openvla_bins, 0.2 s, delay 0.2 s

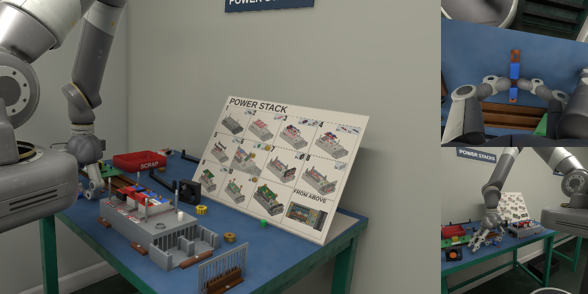R -381 135 991, -6 97 23, -77 -19 61, 10, tips 0 -18 158, 30 124 157, 0 15 160, -30 124 157. Base. Camera 391, 6 -97 -24

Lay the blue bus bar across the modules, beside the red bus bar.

128 128 128 128 128 128 0 128 130 128 128 123 133 128 125 127 128 122 132 128 128 128
